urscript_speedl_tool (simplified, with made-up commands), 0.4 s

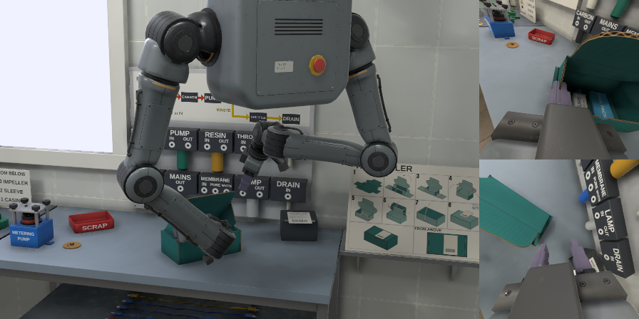R 26 512 1876, -28 85 45, 30 -37 88, 46. L -177 636 1754, -50 33 80, 84 -2 54, 2. Base. Camera 731, 0 23 97, 100 -1 0

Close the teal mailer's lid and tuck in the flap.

right: speedl(in_tool([0.138, -0.077, 0.007, 0.32, -0.16, -1.01]), a=5)
right: rq_move(131)
left: speedl(in_tool([0.000, 0.000, 0.000, 0.00, 0.00, 0.00]), a=5)
left: rq_move(255)
set_base([0.000, 0.000, 0.000])
